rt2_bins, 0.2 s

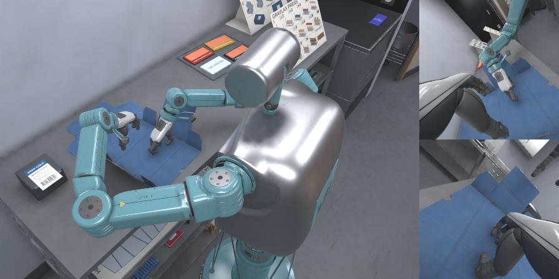R 473 -15 -1, 1 1 -100, 18 98 1, 29, tips 16 16 107, 16 76 108, 6 43 74. L 493 112 176, 5 -11 -99, -21 97 -12, 79, tips 16 2 124, 21 -91 125, 4 -94 125. Base. Camera -160 666 1040, 35 -58 -73, -85 -53 2

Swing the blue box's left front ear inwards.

0 128 128 128 128 128 128 167 128 128 128 129 128 128 128 128 128 103 138 124 137 126 117 102 128 122 128 128 136 128 128 135 128 128 128 128
